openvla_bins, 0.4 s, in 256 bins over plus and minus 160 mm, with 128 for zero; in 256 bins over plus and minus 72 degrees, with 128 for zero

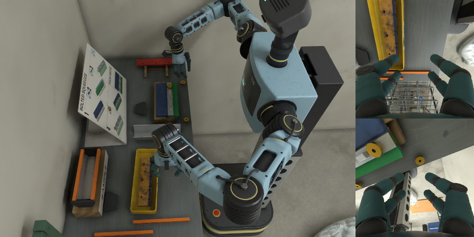R 32 -237 1465, 23 66 72, 35 -74 57, 36, tips 19 -26 131, 19 26 131, -19 26 131, -19 -26 131. L -39 188 1050, -1 61 80, 100 -3 4, 54, tips 19 35 131, 19 -35 131, -19 -35 130, -19 34 131. Base. Camera 1125, 1 -61 -80

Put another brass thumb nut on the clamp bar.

133 123 133 128 115 110 81 128 128 128 128 128 128 128 128 128 128 128 128 128 128 128 128 128 128 124 128 128 128 128 128 128 128 128 128 128 128 128 128 128 128
